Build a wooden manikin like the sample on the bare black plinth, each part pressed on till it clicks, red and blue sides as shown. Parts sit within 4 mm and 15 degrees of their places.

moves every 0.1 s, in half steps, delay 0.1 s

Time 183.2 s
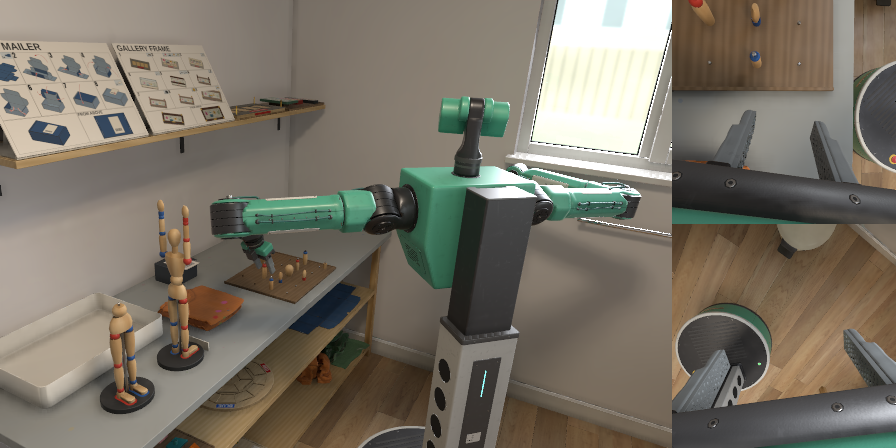C521 R679674713501600500596500529110e748625651 L448707664525591534582499443053e437625559

L476498612501492501500
L476498612501492501500e505562602
L476498612500492503500e511550608
L474500613500492503500
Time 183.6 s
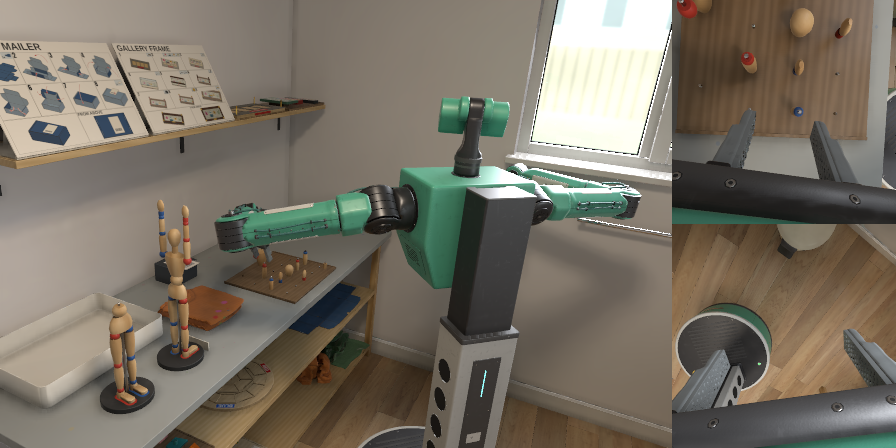C521 R679674713501600500596500529110e748625651 L442707688523591535585499447053e437640578

L473502612500494503500
L473504612500494503500
L474508610500492503500
L477514605501492501500
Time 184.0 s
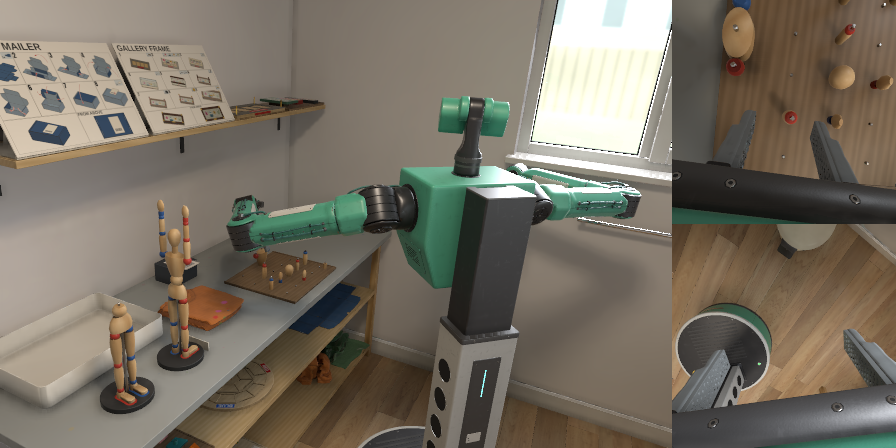C521 R679674713501600500596500529110e748624651 L436707712520591536587499451053e442649602

L478520598500494503500
L486528576500496503500
L491532554
L494522525501498501500
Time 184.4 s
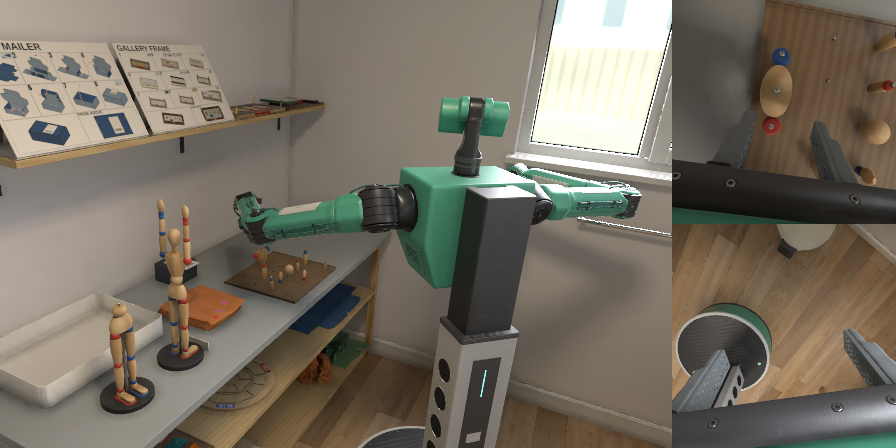C521 R679674713501600500596500529110e748624651 L433712733519591536589499455053e453652626

hold
hold
hold
L506526506
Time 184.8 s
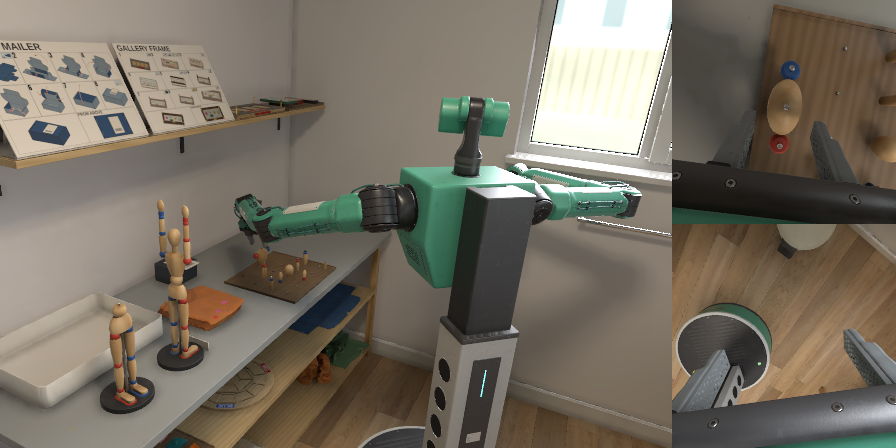C521 R679674713500600500596500529110e748624651 L432715737519591536590499456053e456653630

L510550516
L513556518
L508542514499498501500
L508530509
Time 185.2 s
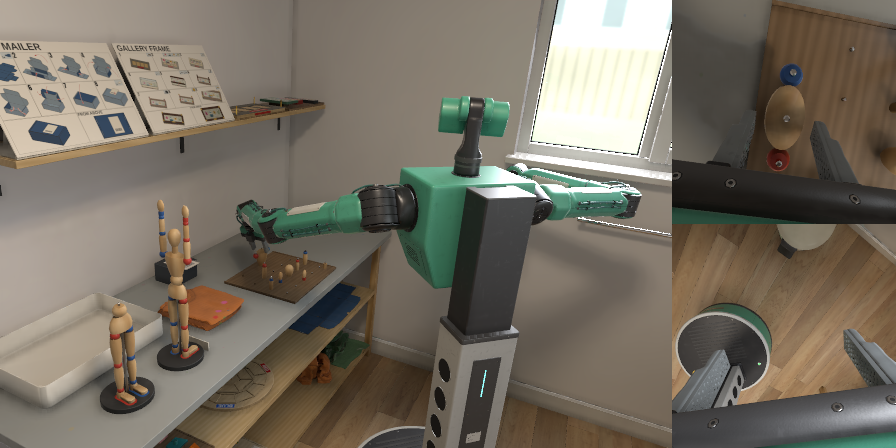C521 R679674713500600500596500529110e748624651 L433723739519591536590499456053e461655636

L506520506
L503510500
L501502499
hold
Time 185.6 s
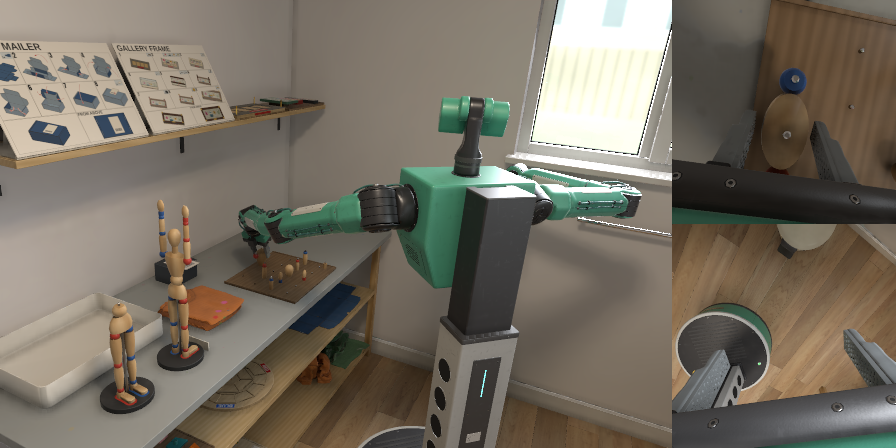C521 R679674713500600500596500529110e748624651 L434728741518592536590500457053e465657640

L500498497501500501460
L500498497501500501460
L501498496500500500460
L501498496501500499490
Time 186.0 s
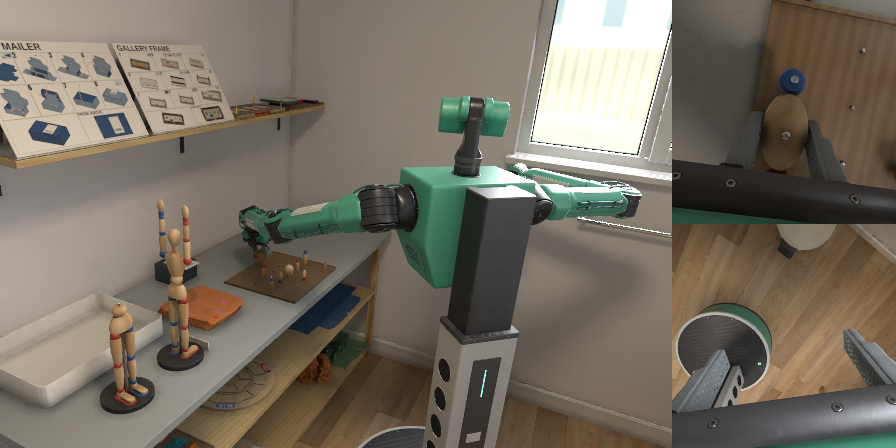C521 R679674713500600500596500529110e748624651 L434728741517592536590500457039e464657639

L501498499501500499490
L500498497500500500490
hold
hold
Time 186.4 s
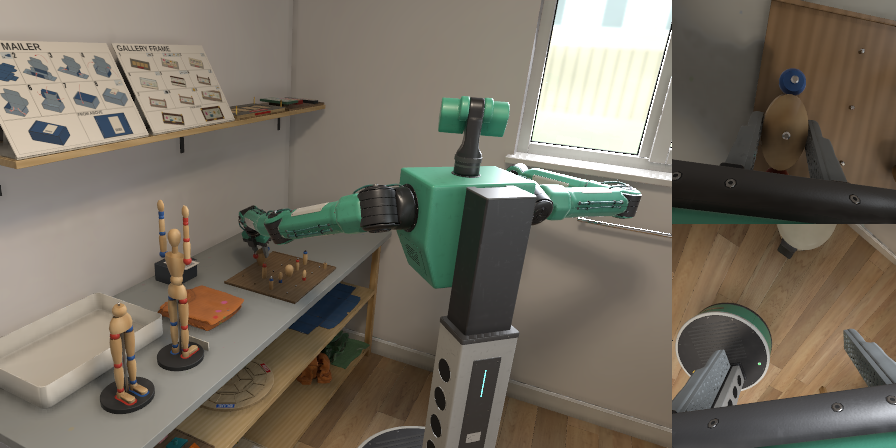C521 R679674713500600500596500529110e748624651 L434728741518591537590500457039e465657639

hold
hold
L500482497e494488503
L500466494
L500452480497500500500
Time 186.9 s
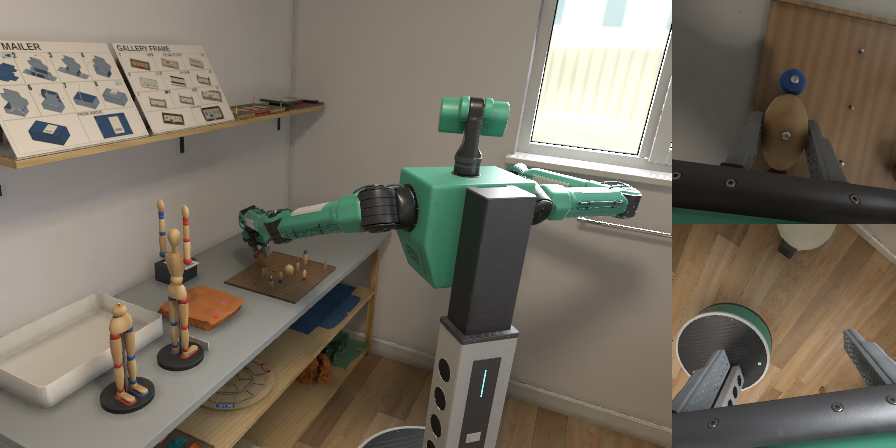C521 R679674713500600500596500529110e748624651 L434727741517592536590500457039e464656639

L503448460494502503500
L504444434489502506500
L507444411484502507500
L509448395482502507500
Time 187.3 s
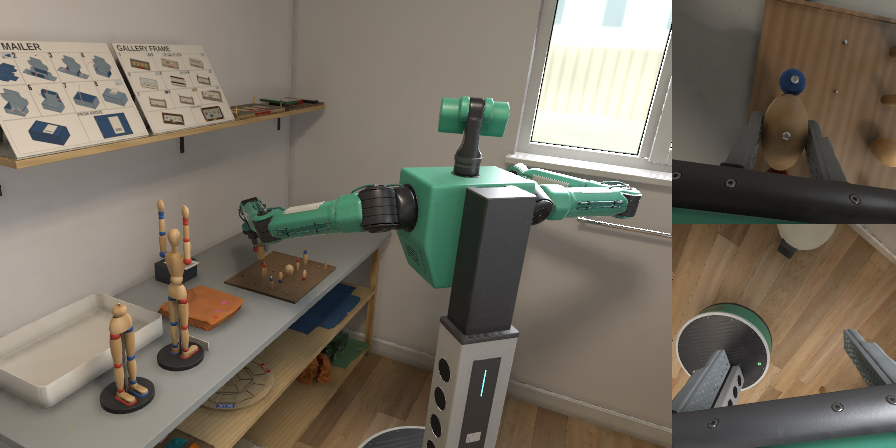C521 R679674713500600499596500529110e748624651 L435717734515593532590501456039e454653628

L509454390482502507500e451466416
L507456385480504508500
L507458385480504508500
L507460385480502508500
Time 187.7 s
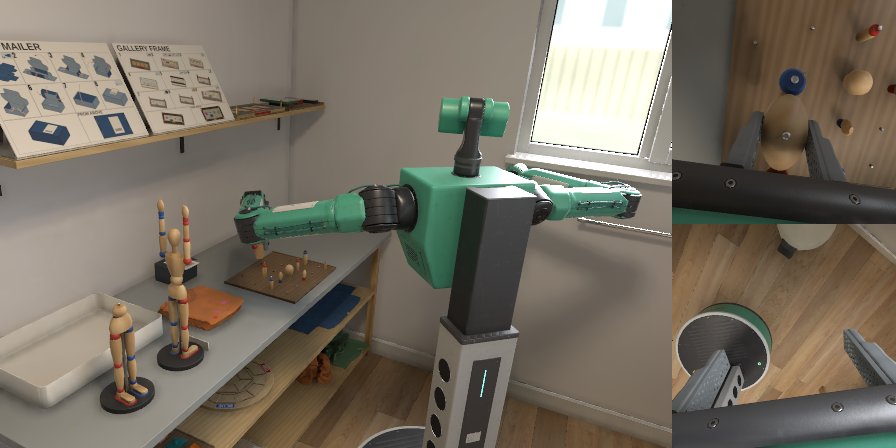C521 R679674713500600500596500529110e748624651 L437707712509598520589501455039e443646609

L507462385480502508500
L507464385480502508500
L506466384480502508500
L506466384480502508500
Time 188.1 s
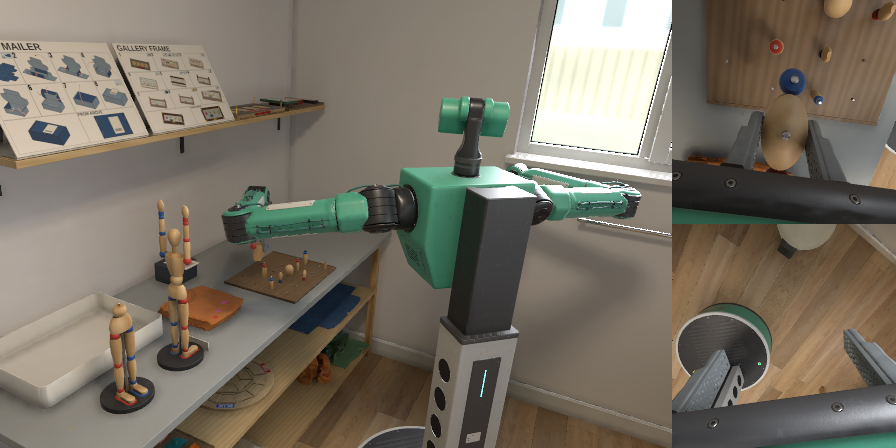C521 R679674713500600500596500529110e748624651 L438700688502600506588501453039e438639592

L505466383480502508500
L505468383480502508500
L505468383482502507500
L505468383483502508500
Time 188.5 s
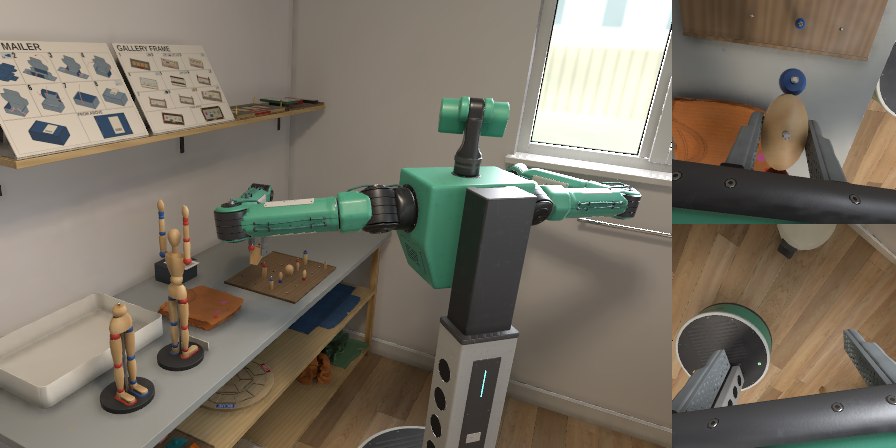C521 R679674713500600500596500529110e748624651 L440693664495600493588501452039e436631576

L505470383482502510500
L505472383482502510500
L503472381483500508500
L502472383484500507500
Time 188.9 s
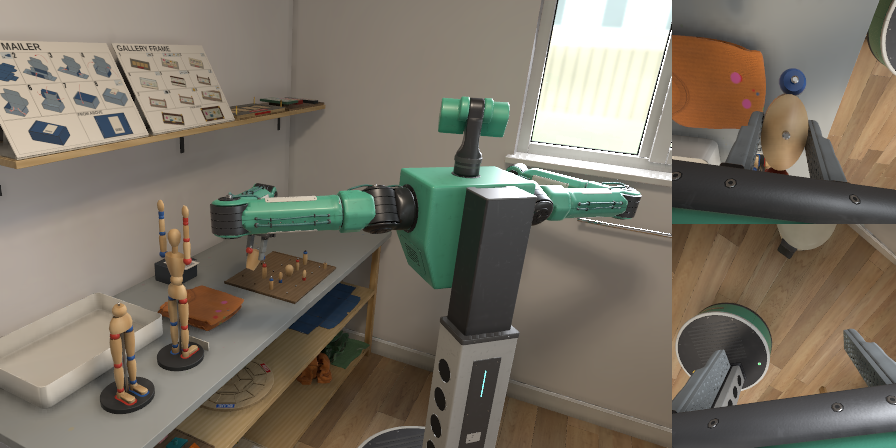C521 R679674713500600500596500529110e748625651 L441687640488598481587501451039e437622559

L502472383484500507500
L502474383484500507500e531452424
L500478381484500507500
L499480383487500507500
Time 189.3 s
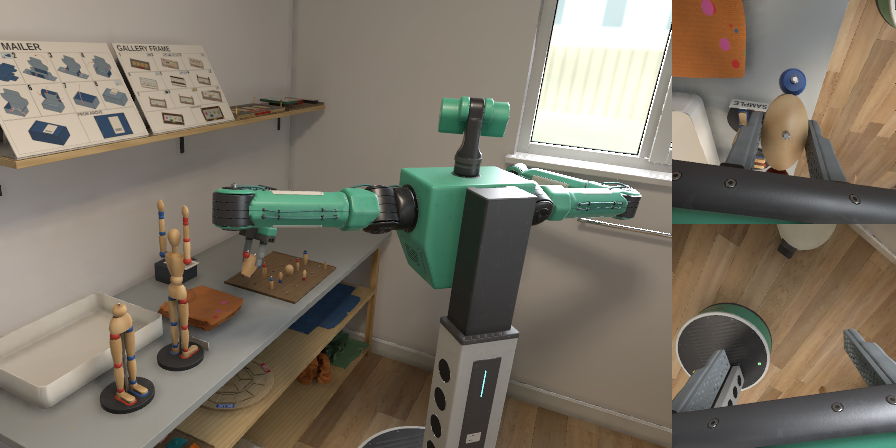C521 R679674713500600500596500529110e748625651 L441683619484595472587501451039e443610542

L499482383487500507500
L498482381489500506500e561442422
L495484384490500504500e567446425
L492486384494498503500e577444427
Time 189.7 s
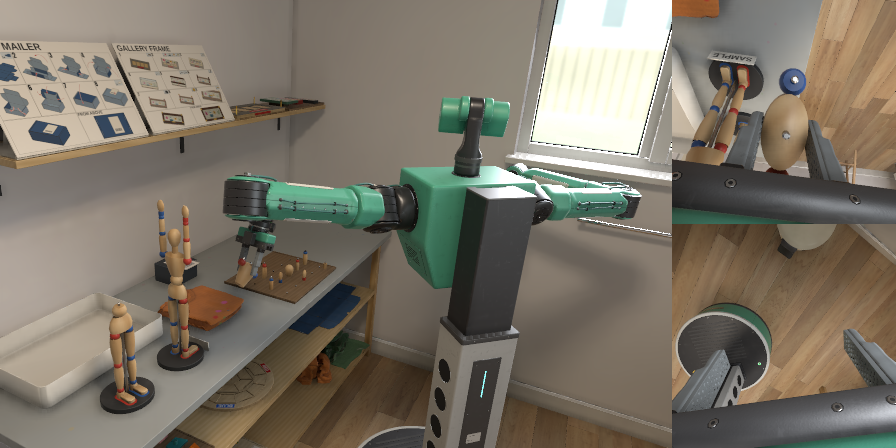C521 R679674713500600500596500529110e748625651 L441679594479591464587500450039e454597525

L488490385496496501500e581444431
L483494387500496500500e586450437
L478496390503496497500e588458441
L468498394507496496500e586474442
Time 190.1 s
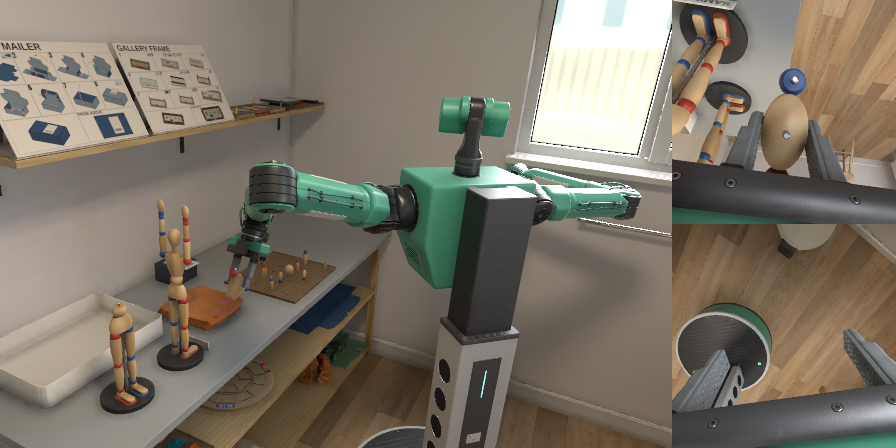C521 R679674713500600500596500529110e748625651 L439677567479589460588500452039e471586510

L458498398513496493500
L444496406520496492500
L432490418525496489500e554514463
L421482432528496486500e531532469
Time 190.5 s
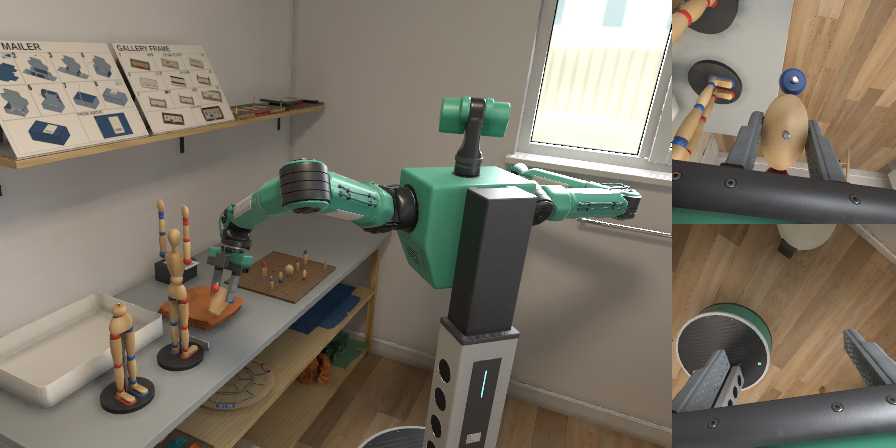C521 R679674713500600500596500529110e748625651 L432677548483593466589499454039e488582499

L414474445533498485500e510540479
L410464457533500485500e486542491
L407456466533502485500e466546503
L408452473531504483500
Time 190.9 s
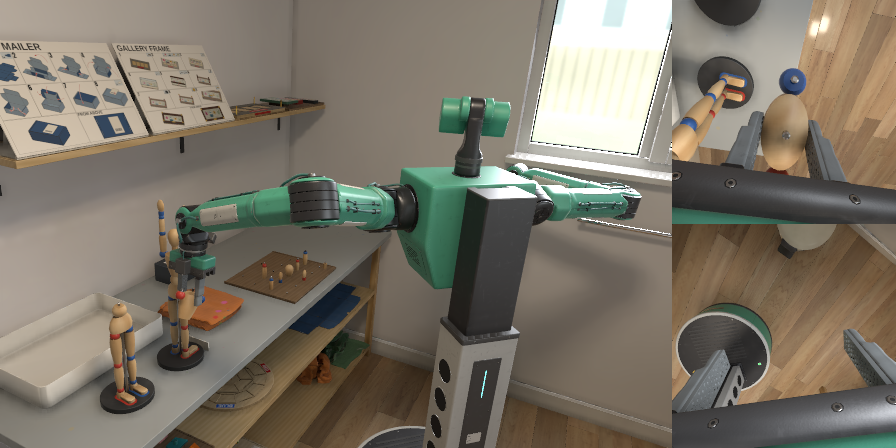C521 R679674713500600500596500529110e748625651 L415673535494599488590500456039e491590494

L407450480531504483500
L407448483530504485500
L407450486530504485500
L414456487528504486500
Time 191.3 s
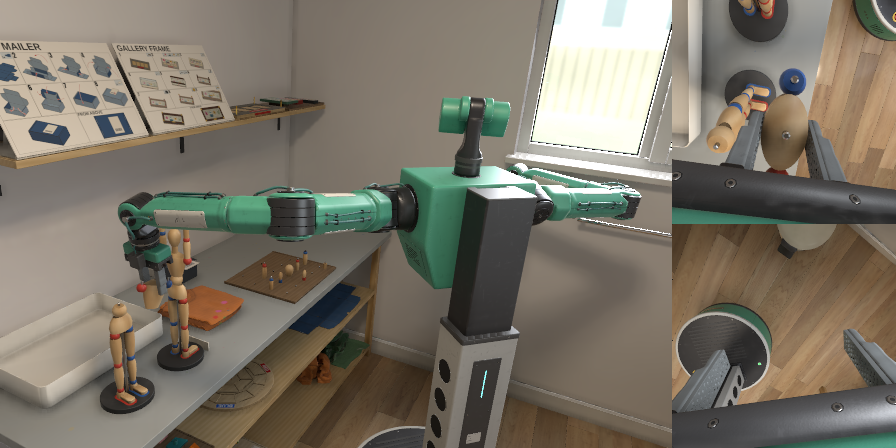C521 R679674713500600500596500529110e748625651 L393662529508599515588499453039e478599500

L422468490524504487500
L441490494518502490500
L462510498511502492500
L483512497
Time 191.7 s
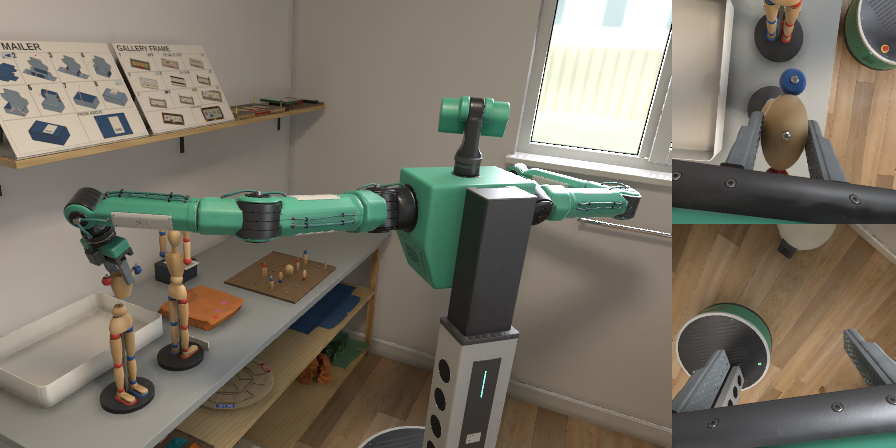C521 R679674713500600500596500529110e748625651 L376655528518593533587500451039e459606516

L496504496500500500500
hold
hold
hold
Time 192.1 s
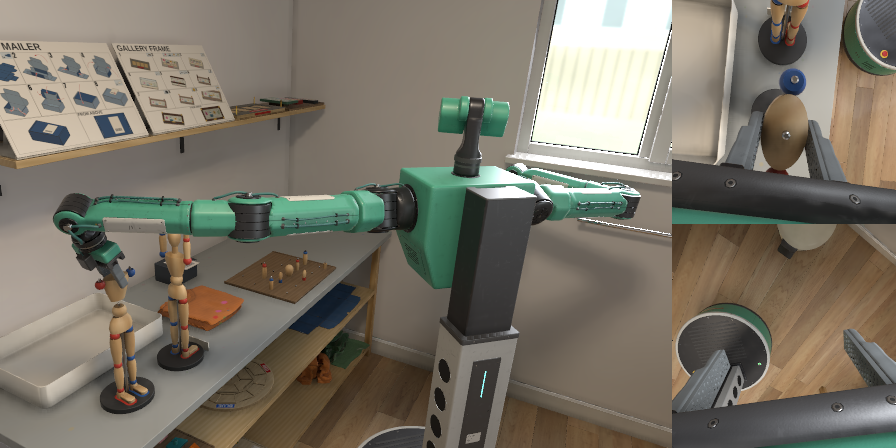C521 R679674713501600500596500529110e748625651 L374657527520592535587500450039e455608521

hold
L503498500
hold
L503496500
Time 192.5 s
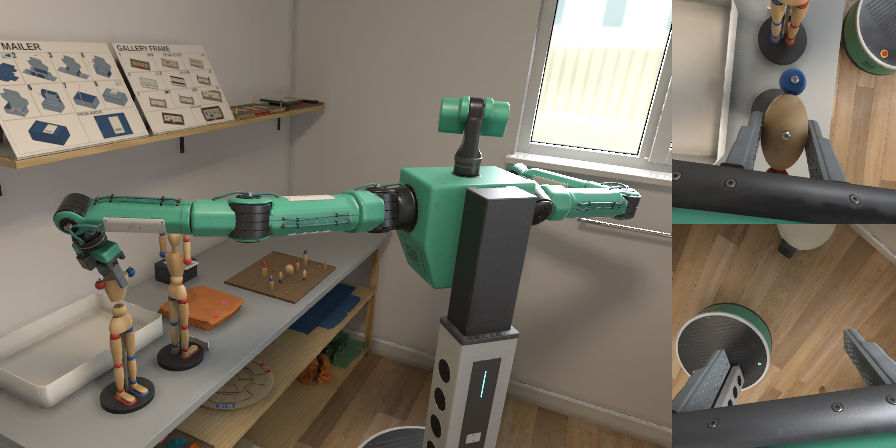C521 R679674713501600500596500529110e748625651 L374657528520592535587500450039e455608521

hold
hold
hold
L504504496
L506510497
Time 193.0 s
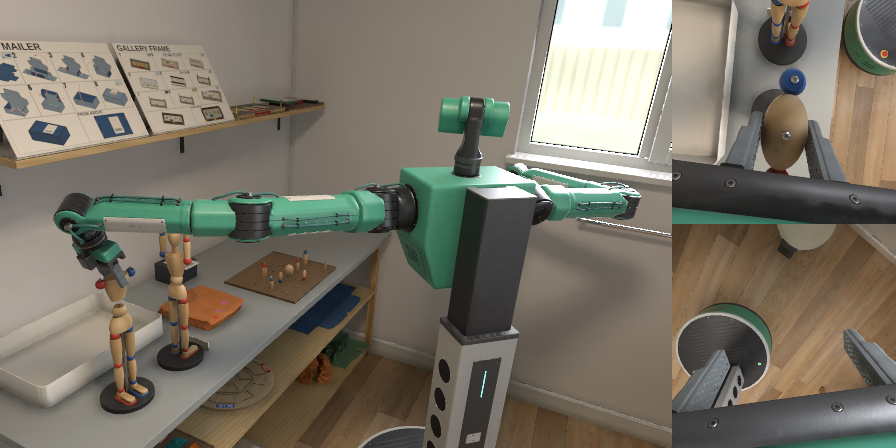C521 R679674713501600500596500529110e748625651 L374657528520592535587500450039e454608521

L504510499
L501508499
L501506499
L504506499
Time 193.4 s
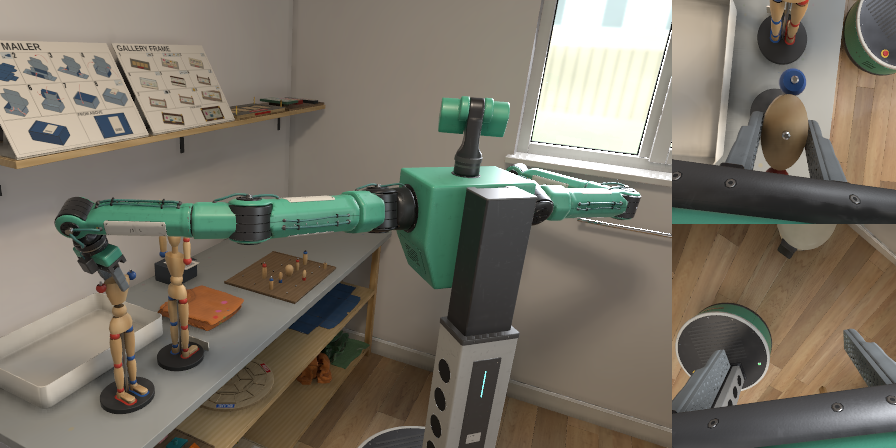C521 R679674713501600500596500529110e748625651 L374659528520592535587500450039e455609520

L504510499
L503512500
L504516501
L506522503
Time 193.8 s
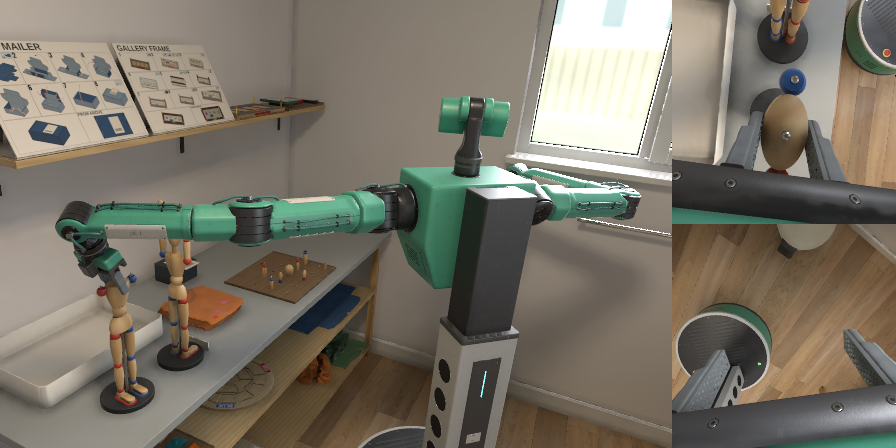C521 R679674713501600500596500529110e748625651 L374662527520592535587501450039e455610520

L503522503
L501518501
L499506499
L497494497
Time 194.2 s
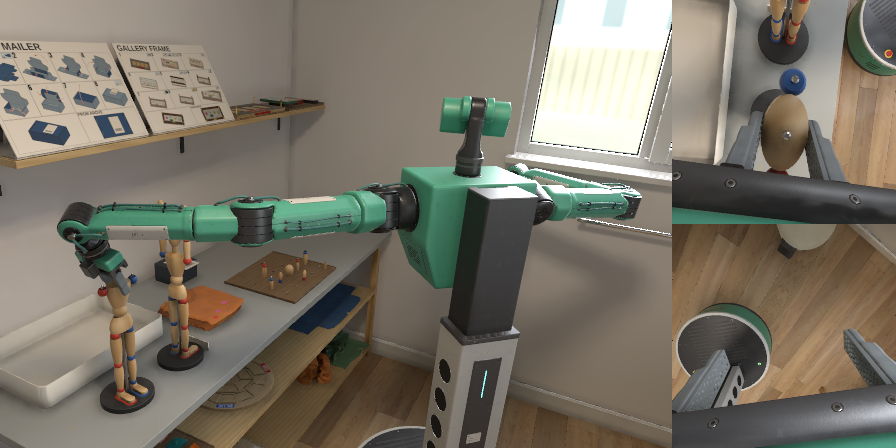C521 R680674713500600500596500529110e748625651 L375662528519591536587501451039e455611519

L500490497
hold
L504490499
hold
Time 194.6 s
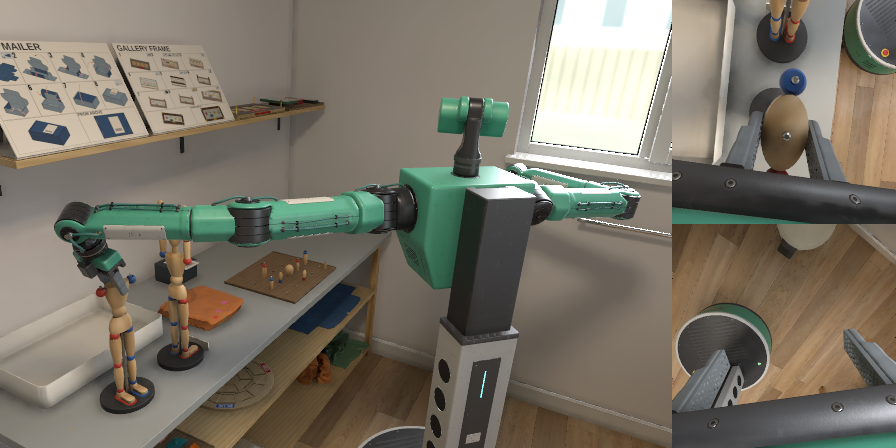C521 R679673713501600500596499529110e748625651 L374662527520592535587499450039e455611520

hold
L503494500
L503496500500500500510
hold
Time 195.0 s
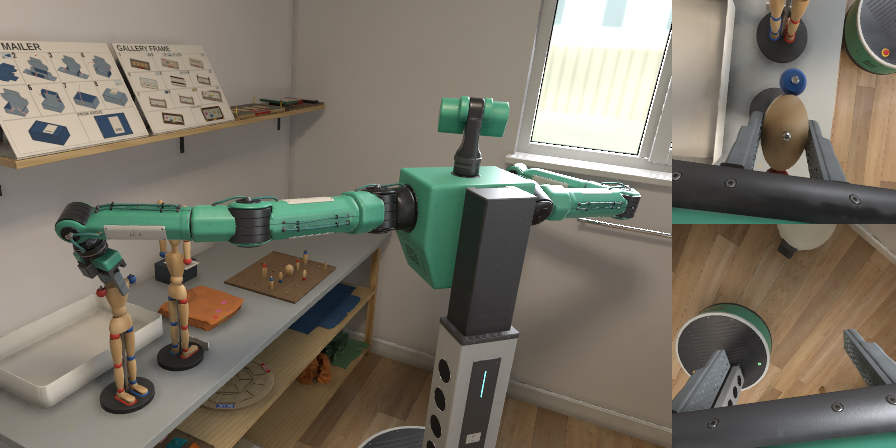C521 R679673713501600500596500529110e748625651 L374662527520592535587500450039e455610520

hold
L503500497
L501496496
L497474489
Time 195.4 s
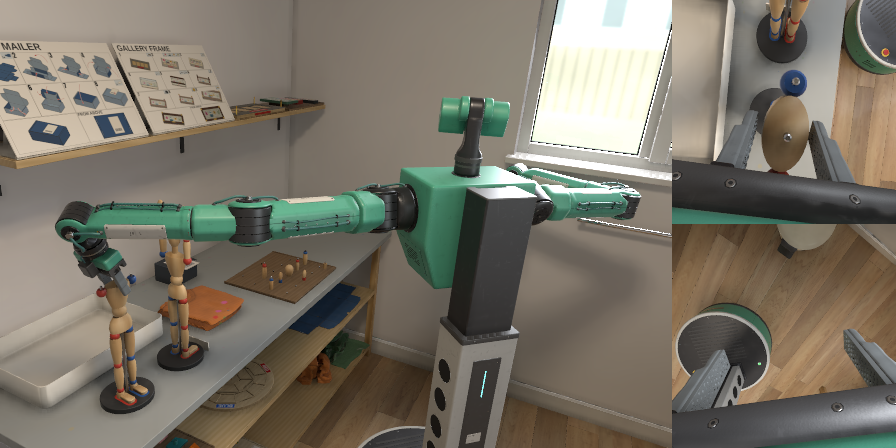C521 R679674713501600500596500529110e748625651 L374662527520592534587499450049e455611520

L496450482500502500500
L511426486500508500500
L535414496499516501500e527454473
L564416510497524503500e557444441
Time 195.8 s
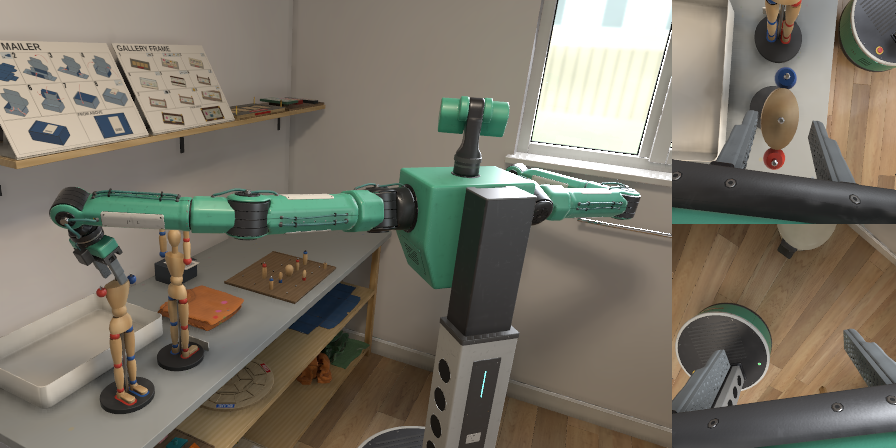C521 R679674713501600500596499529110e748625651 L375651525522592534585499447049e453607522

L589426521497530503482e578436428
L600440530497534503500e584426437
L603450539497534503500e581432448
L603460547499530501500e575452454
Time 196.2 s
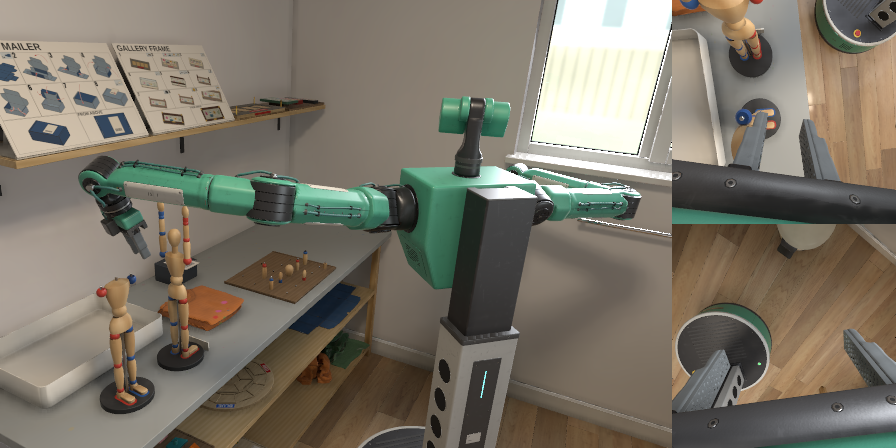C521 R679674713501600500596500529110e748625651 L392636530525593525571500430031e468594510

L603466550500528503500e572468456
L602472551499526504500
L602478557499522504500
L599486565499516504500
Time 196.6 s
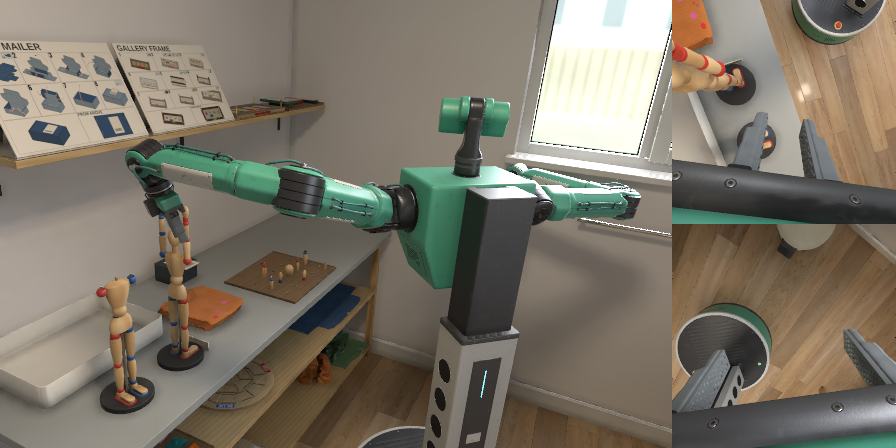C521 R679674713501600500596500529110e748625651 L413630541527595517556500417031e483585501

L592494572497508506500e541502476
L582504579497500506500e531502483
L573514585499494504500e520496492
L565526591500486503500e504498499
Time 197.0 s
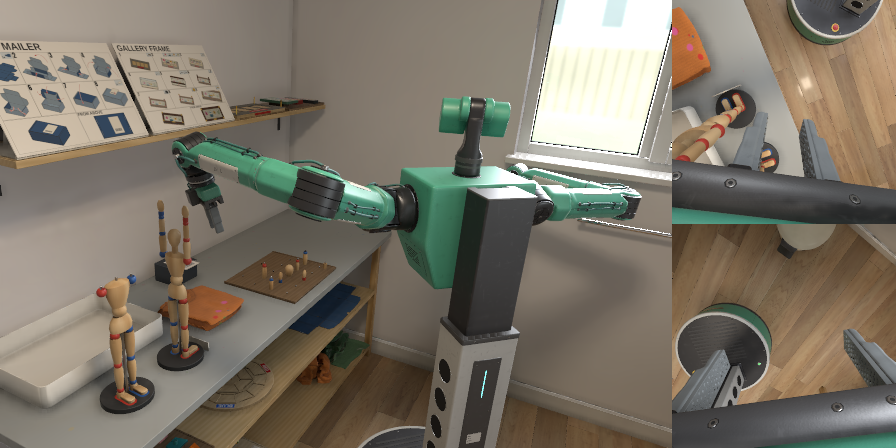C521 R679674713501600500596500529110e748625651 L430629555523596514552500414031e492584496

L558534598500482503500e479530499
L549540601501480501500e459548504
L542544602501482501500e453530515
L539548599501482499500
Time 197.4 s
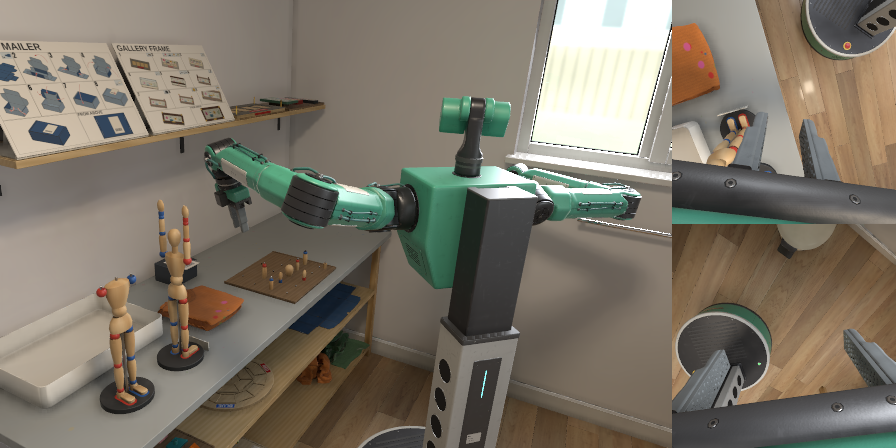C521 R679674713500600500596500529110e748625651 L443637577519597515562500422031e489588496

L538550601503484497500
L536550602504484496500
L536550602506486497500
L535552601506488497500
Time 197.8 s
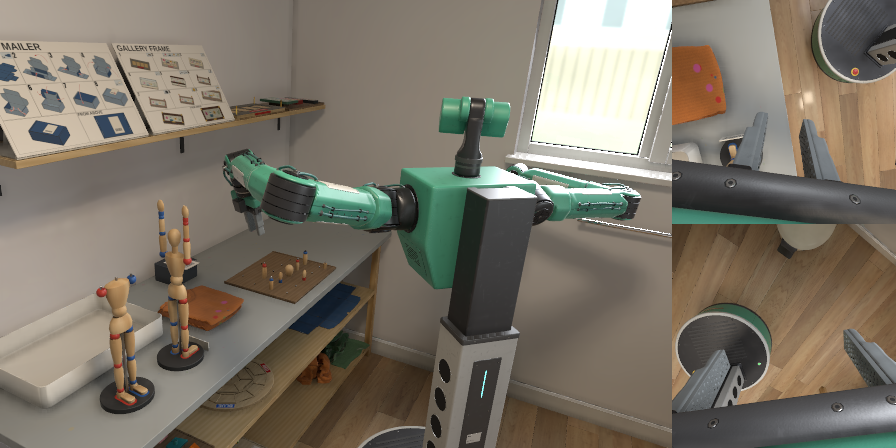C521 R679674713500600500596500529110e748625651 L450647599519597518571499430031e478589503

L534552599506490497500e431500563
L532552601506492494500
L535552601507492496500
L535552601507494496500
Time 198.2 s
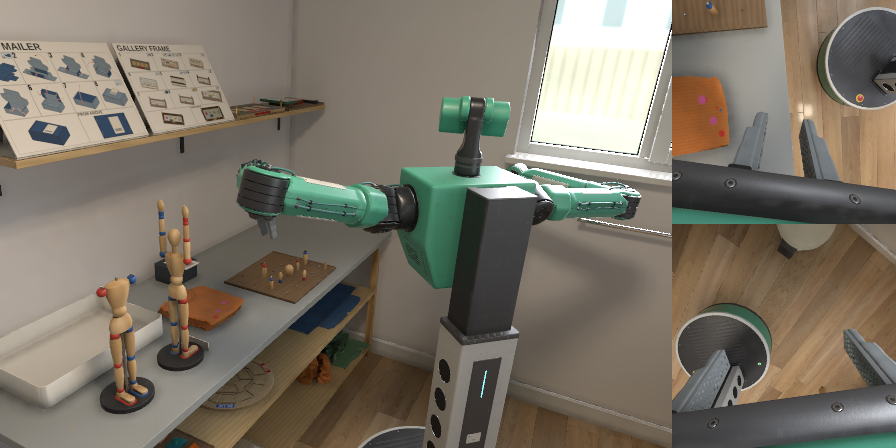C521 R679674713500600500596500529110e748625651 L457658620520595522576499435031e463590516

L535552601509496494500
L534552602509496494500
L534552599509496494500
L534550599509498494500
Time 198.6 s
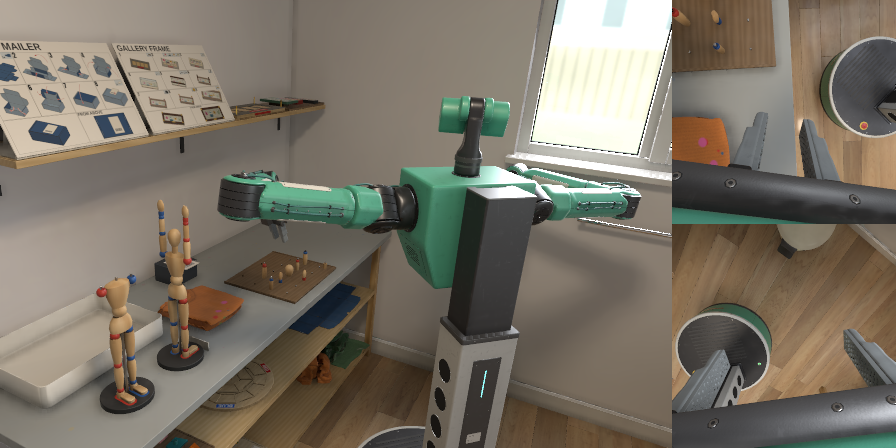C521 R679674713501600500596500529110e748625651 L464669642523594527578499437031e448600533

L534550599509498494500
L534552599507498496500
L535552601507498496500
L535552601509500494500
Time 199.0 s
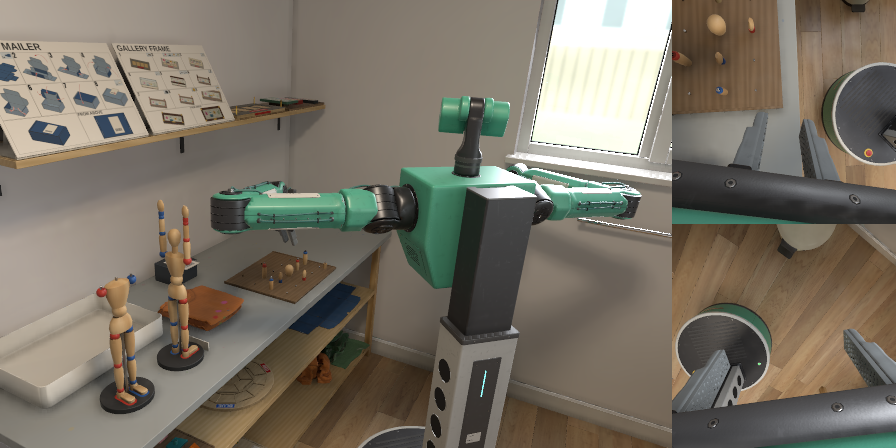C521 R679674713501600500596500529110e748625651 L470679660526592531578499438031e438616553

L535552598509500494500
L535554598509500494500
L535552598510500496500
L535554598510502496500
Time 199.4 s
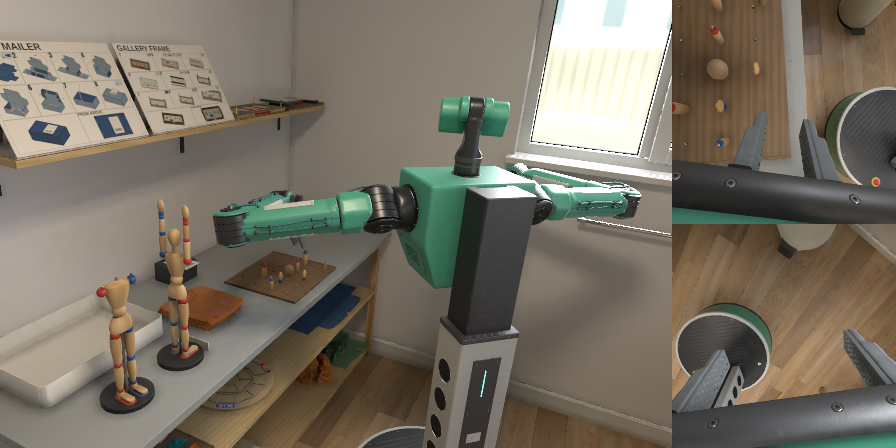C521 R679674713501600500596500529110e748624651 L477690681530589536578499438031e436634573

L535554598507502496500e518564592
L534556596507502496500
L534556596509502494500
L534558593509502494500
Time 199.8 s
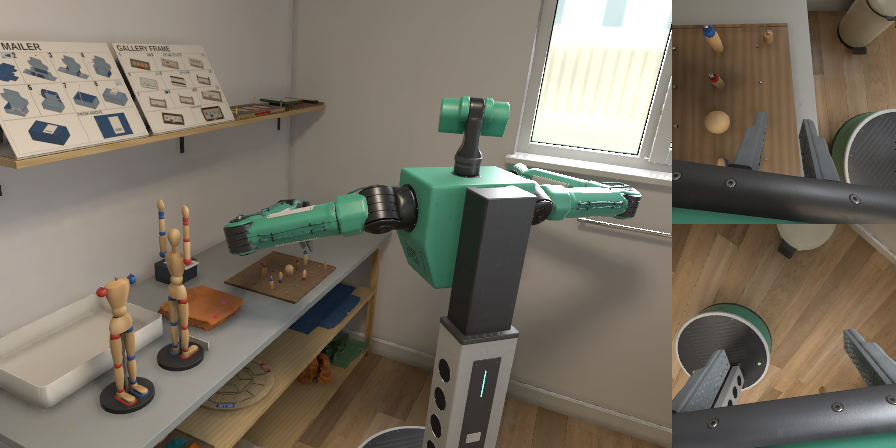C521 R679674713501600500596500529110e748624651 L485703705534585540577499436031e440648592

L534558591507502496500
L535560589507502496500
L534560582507500496500
L527554564506500497500
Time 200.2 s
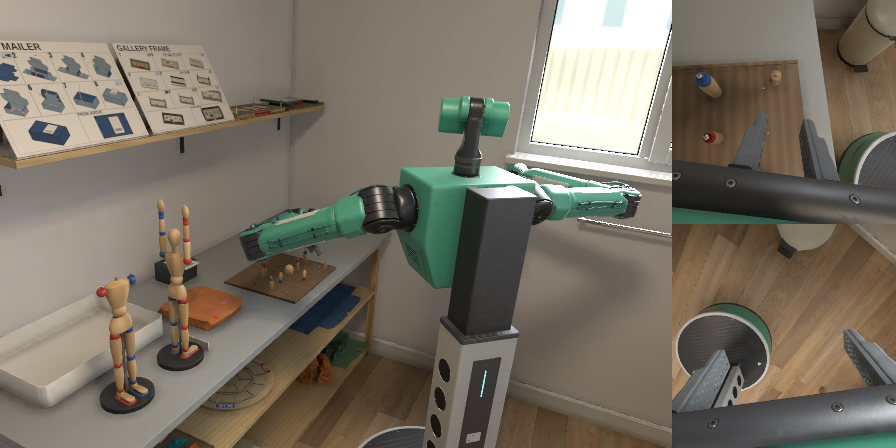C521 R679674713501600500596500529110e748624651 L493716725539581544576499435031e449660609

L520546545
L508526523503500500500
L503508506
hold
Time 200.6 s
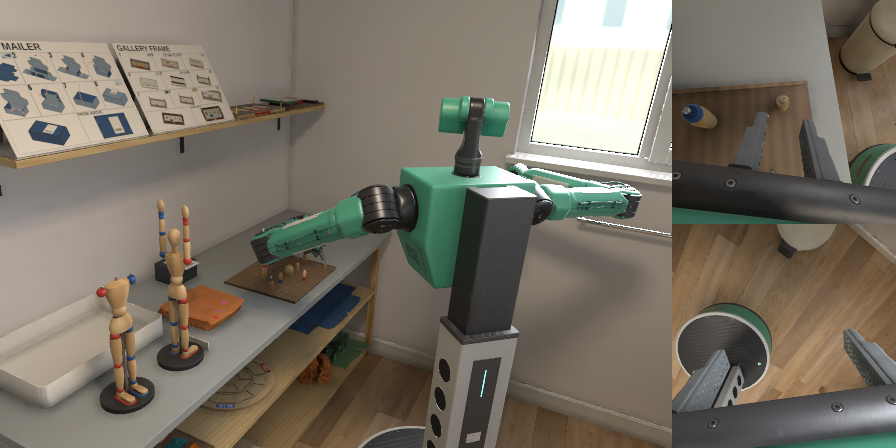C521 R679674713500600500596500529110e748624651 L496724733540580545576499435031e456667618

hold
hold
hold
L497498497
hold
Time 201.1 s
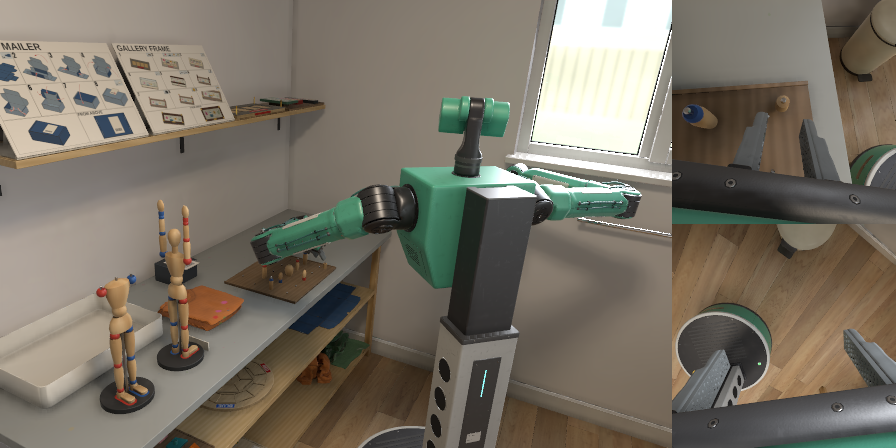C521 R679674713500600500596500529110e748624651 L496724733540580545576499435031e456667618

L499498496
hold
hold
hold
L510524513
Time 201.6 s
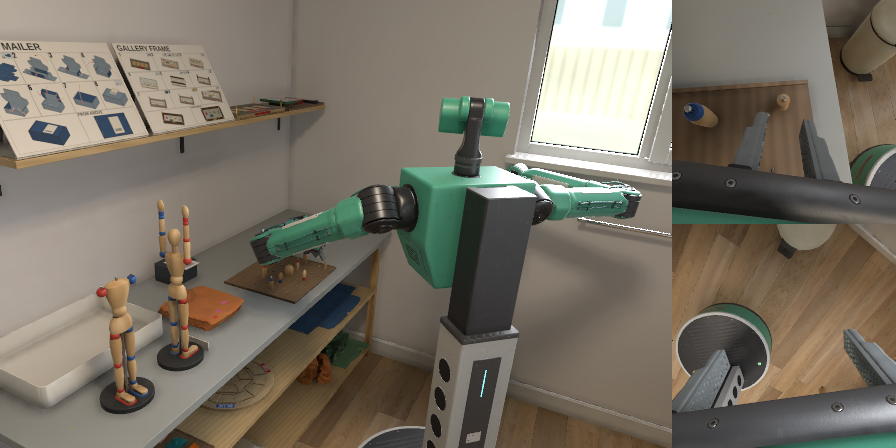C521 R679674713500600500596500529110e748624651 L496724733539580545576500435031e456667618

L521548527
L527552530e535522538
L520538523
L514528514
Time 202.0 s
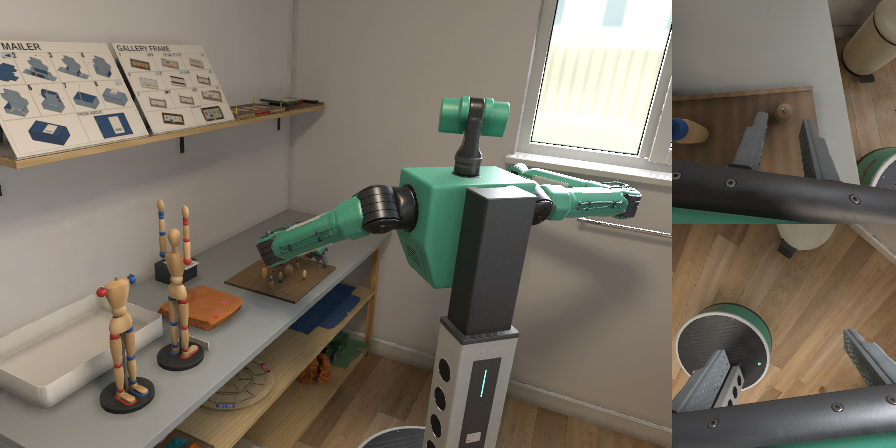C521 R679674713500600500596500529110e748624651 L499731737540580545576499435031e461670623

L511522509
L504510504
hold
hold
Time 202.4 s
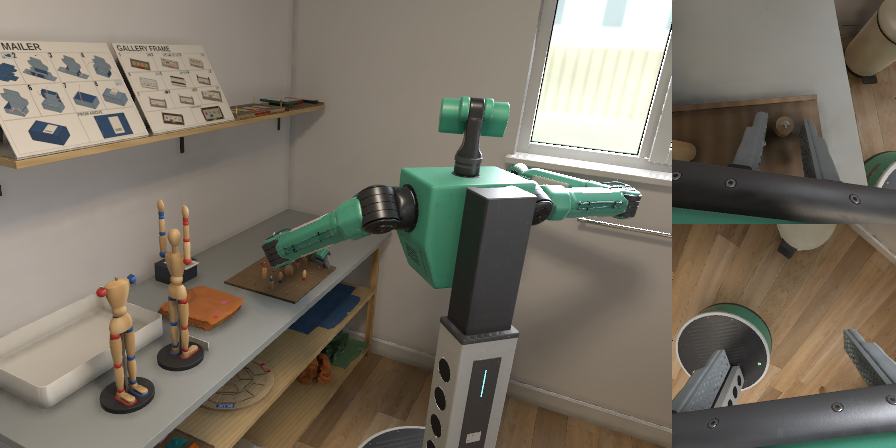C521 R679674713500600500596500529110e748624651 L502736740540580545576499435031e464672626

L500498497501500501469
hold
L500498497500500500500
hold
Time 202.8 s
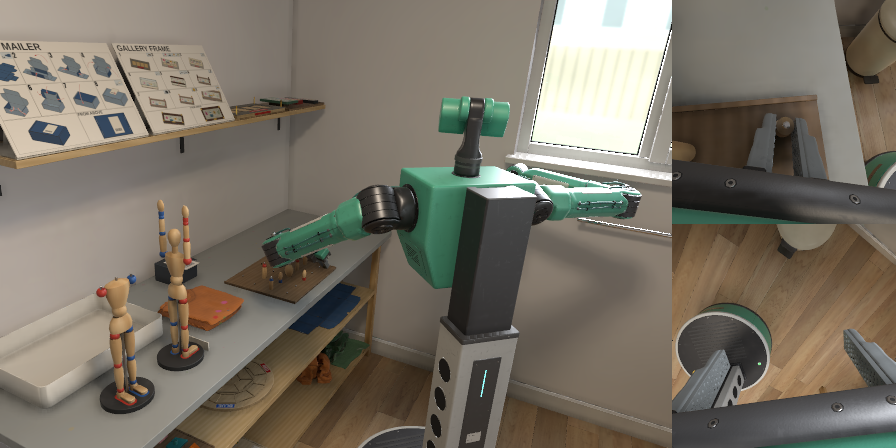C521 R679674713500600500596500529110e748624651 L502737740539580546576500435016e464672626

hold
hold
L499482499
L499466496
L494456480500498500500
